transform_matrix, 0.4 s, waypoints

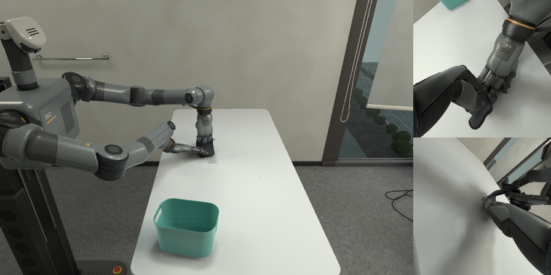R 550 187 -22, 21 -3 -98, 81 57 16, 28, tips 58 103 74, 33 143 96, 6 153 101, -22 144 97. L 613 244 79, -13 48 -87, -20 85 50, 0, tips 16 -36 124, 24 -50 125, 6 -48 125, -13 -48 121. Camera 658 -917 711, -1 88 -47, 100 1 -1
right matrix: -0.553 0.806 0.212 0.550 0.820 0.571 -0.031 0.187 -0.146 0.157 -0.977 -0.022; gripper: 0.028; thumb: 0.058 0.103 0.074; index: 0.033 0.143 0.096; middle: 0.006 0.153 0.101; ring: -0.022 0.144 0.097
left matrix: -0.972 -0.197 -0.126 0.613 -0.234 0.846 0.479 0.244 0.012 0.495 -0.869 0.079; gripper: 0.000; thumb: 0.016 -0.036 0.124; index: 0.024 -0.050 0.125; middle: 0.006 -0.048 0.125; ring: -0.013 -0.048 0.121

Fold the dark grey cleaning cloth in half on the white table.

right matrix: -0.553 0.808 0.205 0.550 0.820 0.571 -0.038 0.187 -0.148 0.147 -0.978 -0.024; gripper: 0.027; index: 0.032 0.141 0.099; middle: 0.006 0.152 0.103
left matrix: -0.974 -0.182 -0.134 0.618 -0.226 0.801 0.554 0.229 0.007 0.569 -0.822 0.072; thumb: 0.021 -0.070 0.107; index: 0.022 -0.031 0.115; middle: 0.006 -0.038 0.118; ring: -0.012 -0.048 0.121
